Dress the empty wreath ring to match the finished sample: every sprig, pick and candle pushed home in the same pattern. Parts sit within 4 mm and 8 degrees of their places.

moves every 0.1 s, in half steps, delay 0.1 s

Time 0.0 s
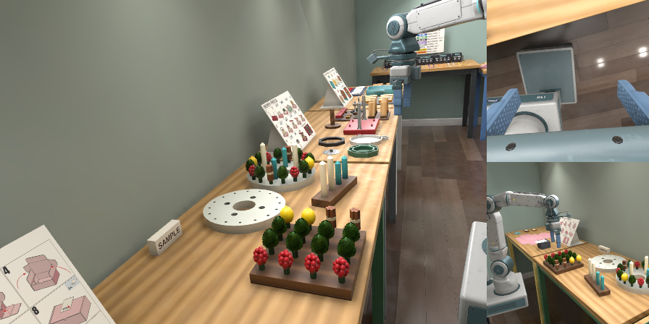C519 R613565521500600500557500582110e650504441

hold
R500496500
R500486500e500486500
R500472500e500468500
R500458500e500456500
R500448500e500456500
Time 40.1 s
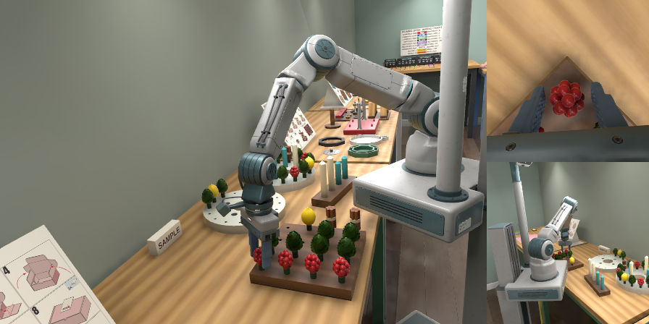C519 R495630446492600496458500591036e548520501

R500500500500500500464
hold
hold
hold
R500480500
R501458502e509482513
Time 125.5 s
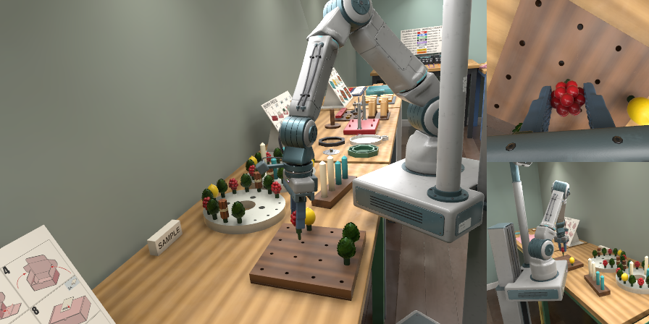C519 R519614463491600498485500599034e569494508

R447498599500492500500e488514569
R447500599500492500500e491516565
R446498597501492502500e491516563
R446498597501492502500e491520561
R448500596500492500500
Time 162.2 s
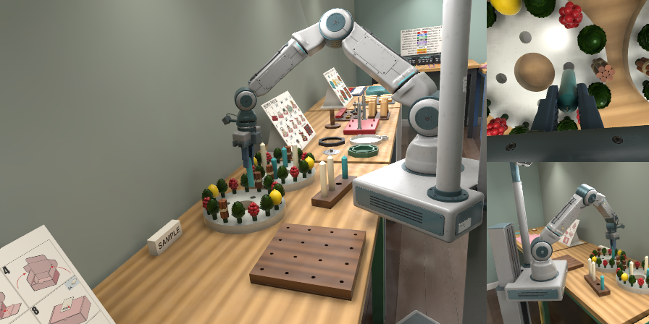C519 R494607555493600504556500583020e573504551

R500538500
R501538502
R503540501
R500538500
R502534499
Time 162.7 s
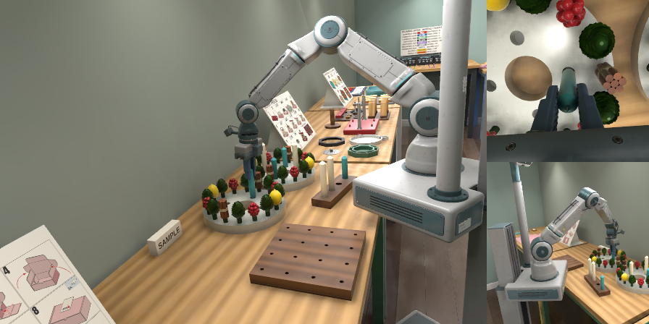C519 R494618555492600504556501583020e569508552

R502526499
R502514499
hold
hold
R502506499499500498513
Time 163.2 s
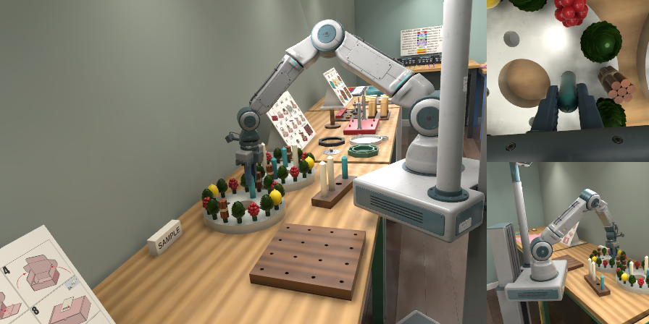C519 R494621555492600505556500583020e568510552

hold
hold
hold
hold
hold
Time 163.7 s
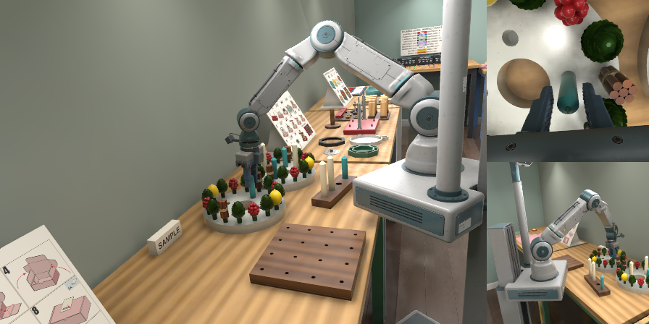C519 R494622555493600504556500583033e567510552

R498482501
R500462500
R505440502
R513426504
R539432510500502500500
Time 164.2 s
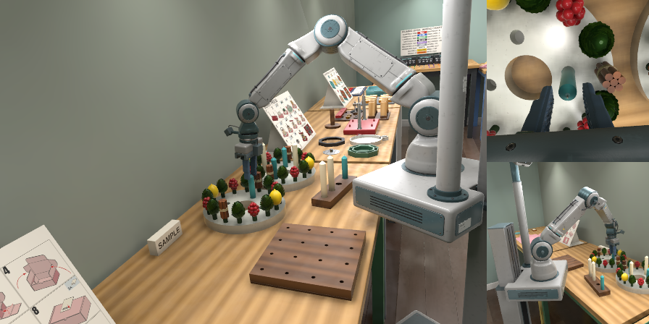C519 R495611556493600505556500583033e572504550

R567450517500502500503e565448500
R591472524e572450504
R601490527e572454501
R603502526e568460497
R604504523e566464493
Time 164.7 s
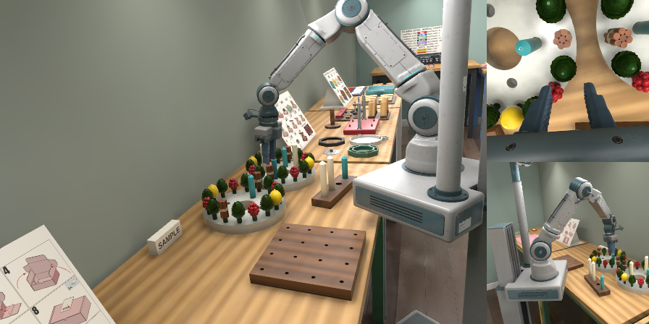C519 R518605561492600505556500583036e590492550

R604504523e565466491
R605504525500502500500e564468490
R604504528
R603504526
R605504525
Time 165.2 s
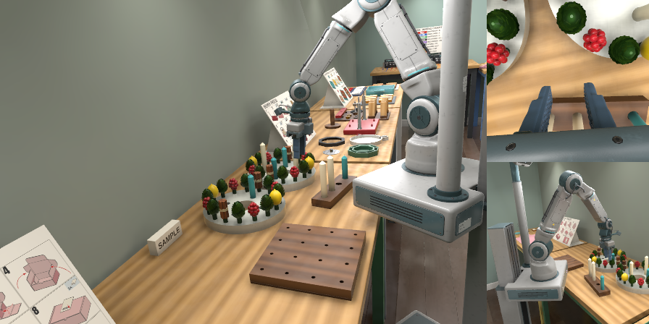C519 R545606568492600505557500582036e607483547

R605504525
R603504526
R601504527
R598506524
R590508522502502499500
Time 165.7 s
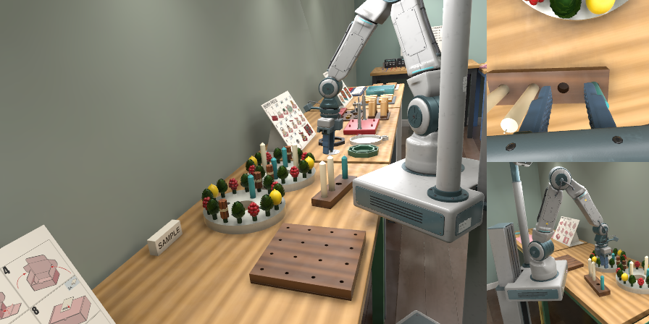C519 R572607574492600505557500582036e621479542

R566514516
R540520509
R518516504
hold
hold
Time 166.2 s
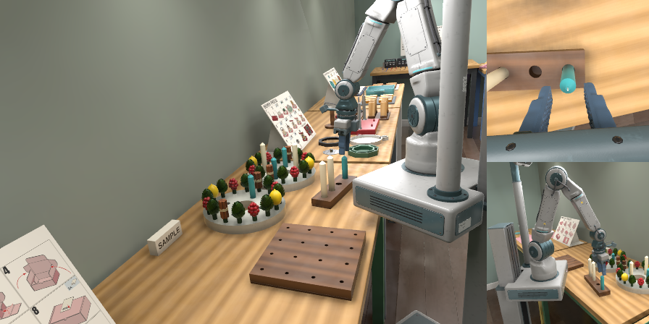C519 R583611576493600506558500582036e624479543

hold
hold
hold
R498510501
R498524501
R500540500
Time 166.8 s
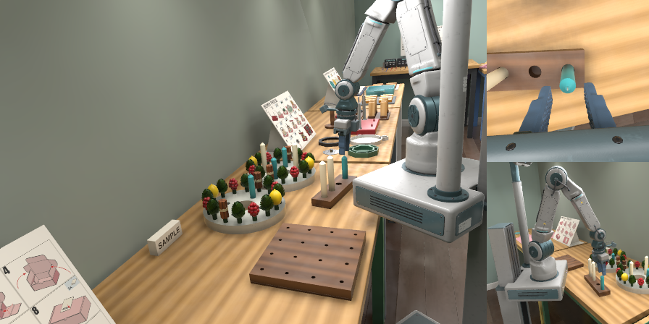C519 R582612577493600506558499582036e623480545

R500546500
R502542499
R502532499498500501500
R502516499
R500504500
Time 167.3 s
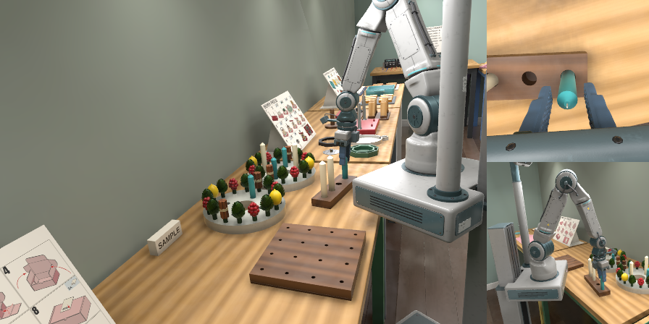C519 R582622577492600505558500582036e617484553

hold
R500500500502500499464
hold
hold
hold
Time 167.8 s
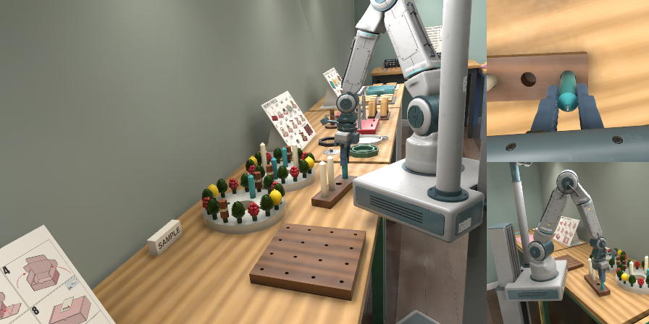C519 R582622577493600506558500582019e617484552

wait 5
R498502501
hold
hold
hold
R500482500
R498462501
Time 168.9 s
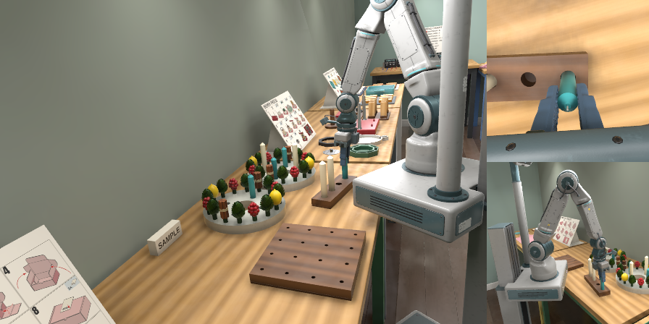C519 R582622577493600506558500582019e617484551

R492436497500498500500
R480422492
R453428479500496500500
R426446464e494488462
R408466455498494501500e478498487
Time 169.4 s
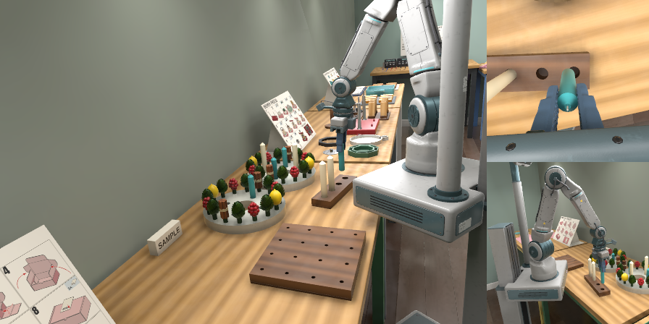C519 R576605573493600506556499583019e622477538

R402480453498494501500e466504504
R400486450500494500500e457510513
R399486451500494500500
R399486451500492500500
R401488451498492501500
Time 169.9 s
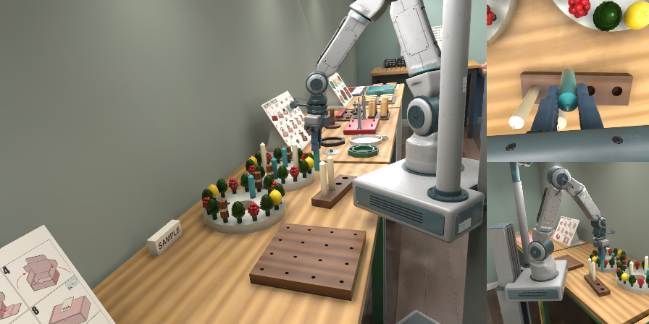C519 R549600561493600505552499586019e611480540

R400488450500492500500
R399488451500492500500
R399488451501492502500
R401488451499492503500
R401486451500492500500
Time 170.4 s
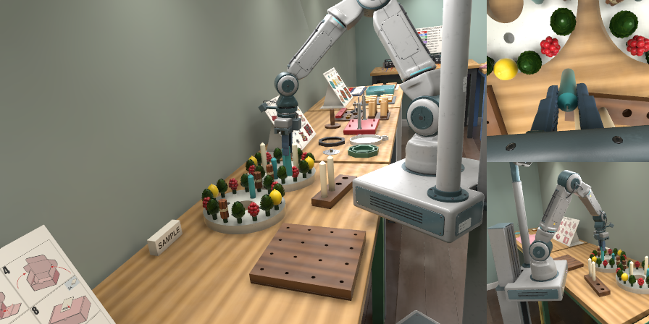C519 R523596548493600505545499589019e595486543

R400486450500492500500e432536508
R398488449501494502500e430540504
R400488450501494502500
R401488451500494500500
R401492451500494500500
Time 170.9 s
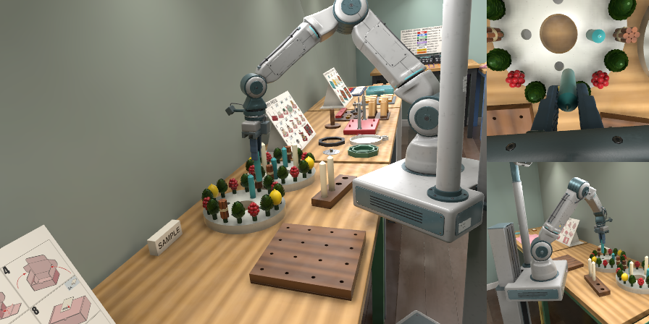C519 R496593535492600504540499592019e576497543

R410510456501494502500
R425528462
R454538476
R479540490
R496524500
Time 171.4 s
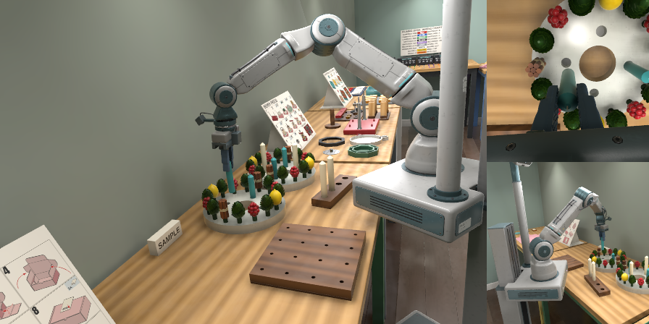C519 R477598526492600504537499593019e562508539

R501508502
hold
R502500499
R502502499
R501512497
R502526499
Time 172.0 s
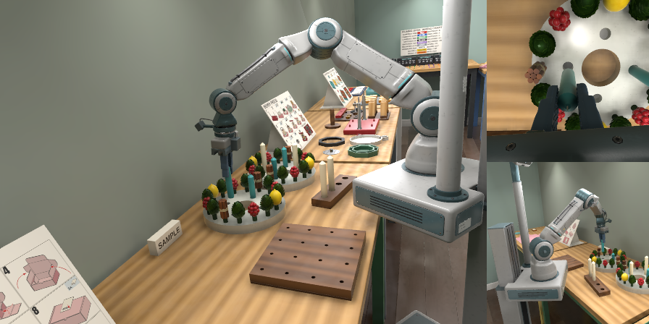C519 R477601526492600504537499593019e561509539

R502538499
R502544499
R502546499
R502546499e488522511
R503546501e488524511
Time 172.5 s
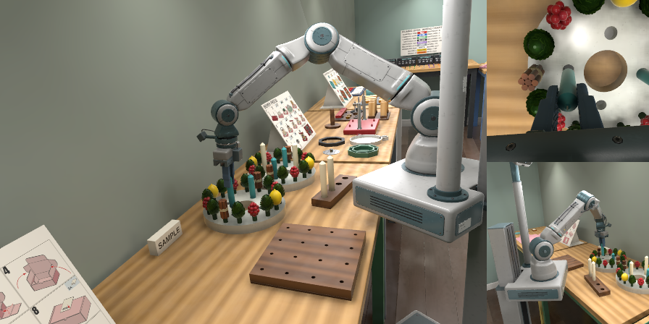C519 R477611525492600504537499593019e558514540

R501544502e487522505
R502540499
R500532500
R500520500
hold
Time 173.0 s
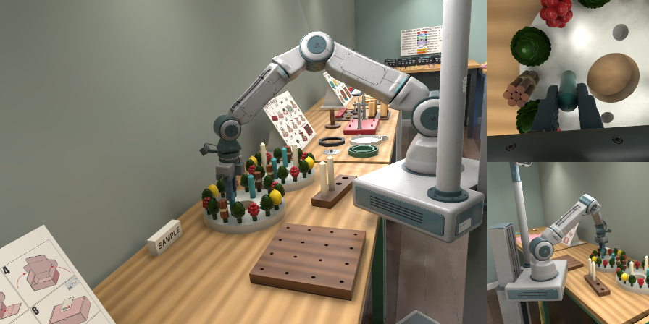C519 R477621525492600504537499593019e555518541

hold
R500508500499500498514
hold
hold
hold
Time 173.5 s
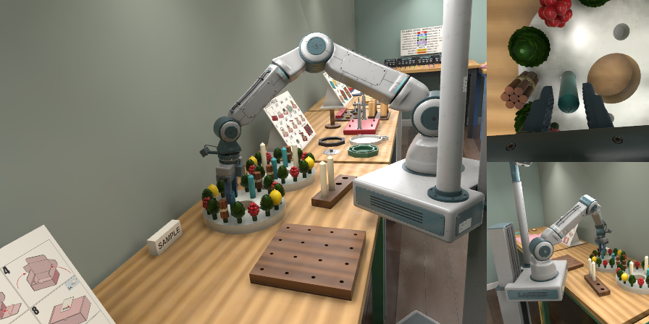C519 R477622525492600504537499593033e555519541

hold
hold
hold
hold
R500482500
R503464501
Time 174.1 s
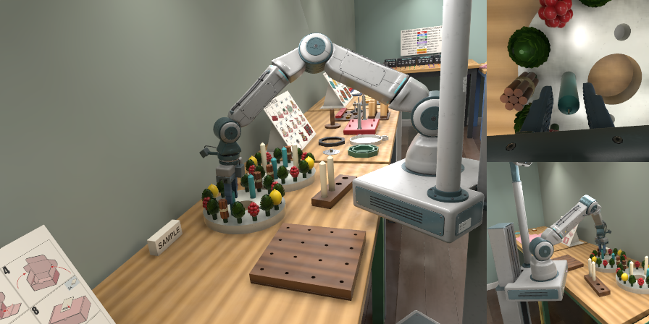C519 R477622525492600504537499593033e555518541

R511442504500496500500
R525430505500494500500
R551434512500494500500
R578448516498492501500
R594464522498490501500
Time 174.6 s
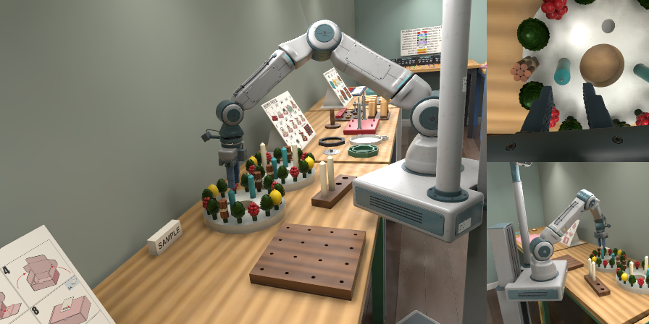C519 R485607527492600504533499594033e567505542

R600476521500488500500
R603484522499486498500e577448515
R602484520499486498500e581452513
R602484524499486498500
R603484522500486500500
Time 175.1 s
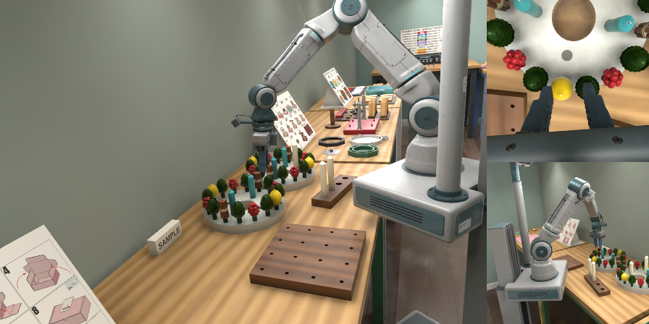C519 R511601532491600502522500598033e588490544

R602484520500488500500
R603484522499488498500
R601484523499488498500
R601486523500490500500
R596494521500492500500
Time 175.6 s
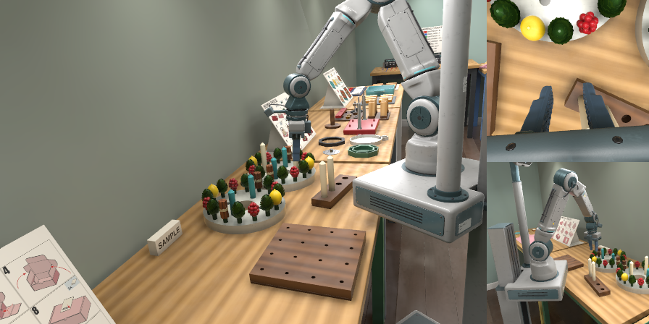C519 R538597538491600501510500599033e611479536

R585504517499492498500
R558518513
R530526507
R512520501e497504520
hold
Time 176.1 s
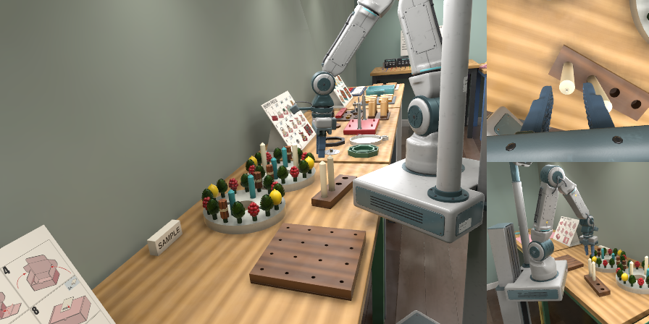C519 R554601541491600501506500600033e617477533

R501500502
hold
hold
R499510498
R501524497
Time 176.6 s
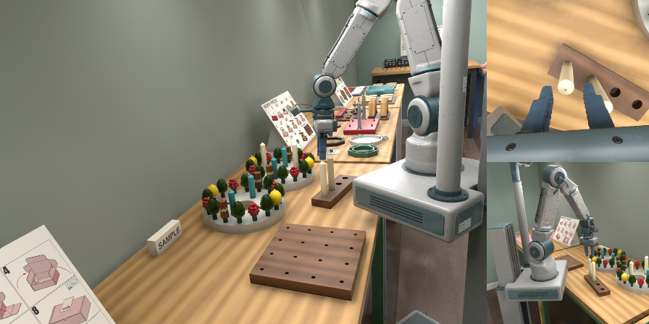C519 R555601541491600501506500600033e617477534

R501538497
R500546500
R501542497
R501532497
R502516499
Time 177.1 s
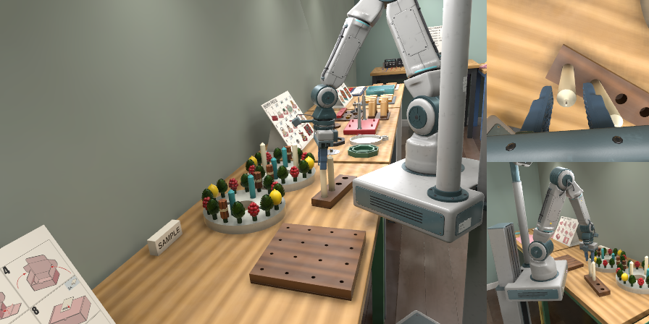C519 R555611541491600501506500600033e609481541

hold
hold
R500500500500500500467
hold
hold
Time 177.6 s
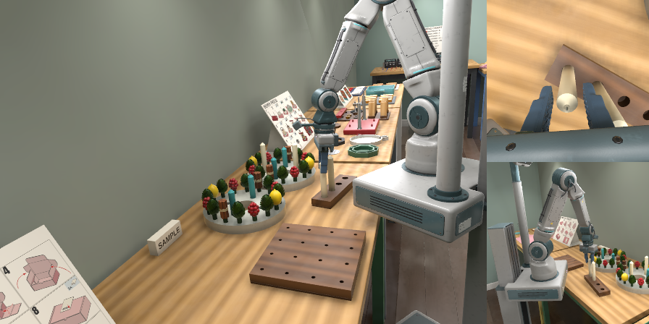C519 R555612541491600501506500600019e608481541

hold
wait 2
R500482500
R498460501
R494430501501494502500
R484412499500488500500
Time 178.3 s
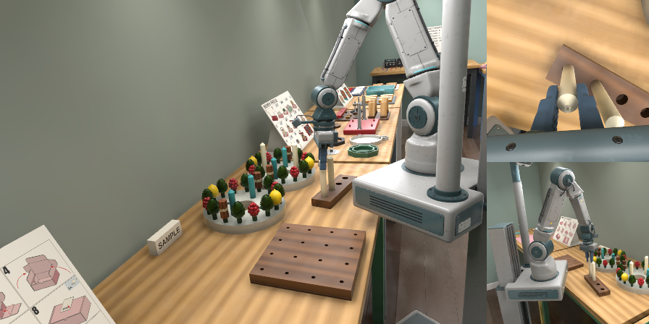C519 R554607541491600501506500600020e615478536

R461410493500480500500
R434422489498472501500
R412440486498466501500
R400458484499462498500e455530575
R395474484500462500500
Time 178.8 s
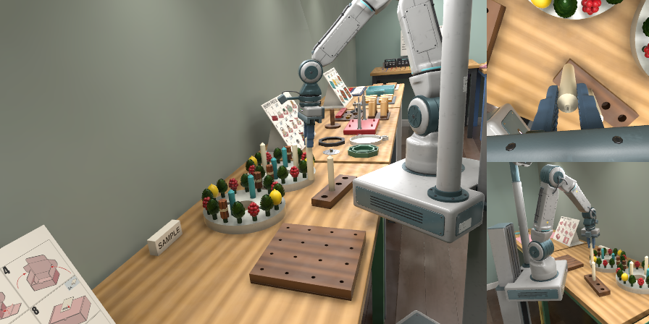C519 R539587538491600498482500598019e614479538

R393482483500462500500
R392484481501462502500
R393486478501464502500
R399494482501470502500
R411506485500478500500
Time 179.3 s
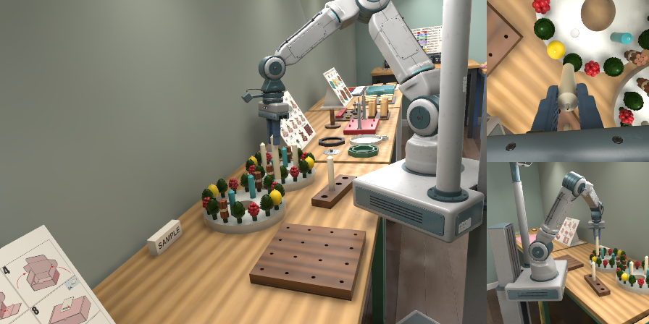C519 R511582534493600496451500587019e593491552

R441522490500486500500
R472532494
R493522499501498502500
hold
hold
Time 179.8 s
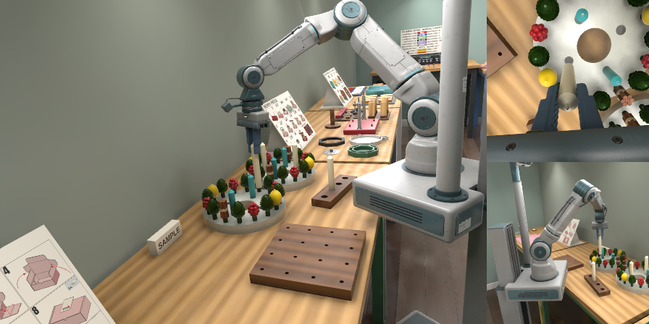C519 R500587532493600495443500582019e584498554

hold
hold
R502510499
R503524501e495512512
R501536502e489516514
R501542502
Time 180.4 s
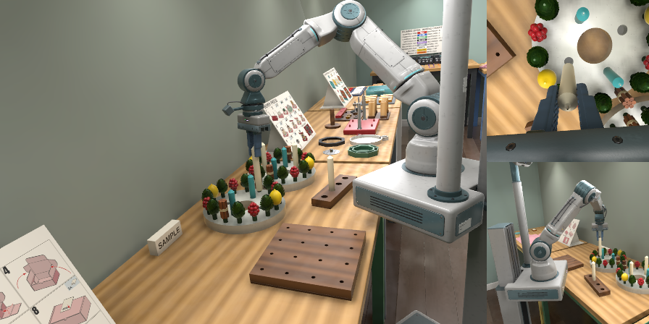C519 R501591532493600495443500582019e583499555

R502544499
R502544499
R500544500
R500544500
R502544499
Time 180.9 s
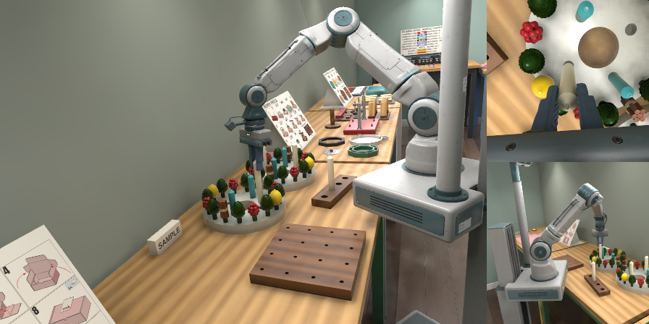C519 R500603532493600495443500582019e578504557

R502542499
R500538500
R500530500
R500518500
hold
